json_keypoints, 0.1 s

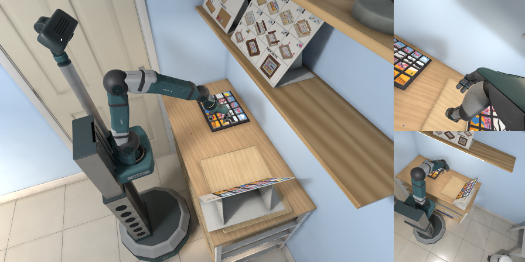R 528 -14 329, -12 12 -99, 96 -23 -14, 52, tips 15 14 125, 21 81 126, 4 81 125. Base. Camera 178 -784 1227, 19 62 -76, 93 -35 -6
{"arm": {"points": [541.9, -29.0, 447.5, 493.5, -5.9, 334.3, 562.6, -22.1, 324.2], "thumb": [15.1, 14.1, 124.5], "index": [21.3, 81.0, 125.7], "middle": [4.2, 80.7, 125.4]}, "base": [0.0, 0.0, 0.000]}

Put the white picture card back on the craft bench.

{"arm": {"points": [544.0, -115.5, 491.2, 498.0, -75.2, 383.1, 552.9, -103.8, 367.9], "thumb": [15.1, 15.1, 124.5], "index": [21.3, 79.0, 125.7], "middle": [4.2, 79.8, 125.4]}, "base": [0.1, 0.0, 0.000]}
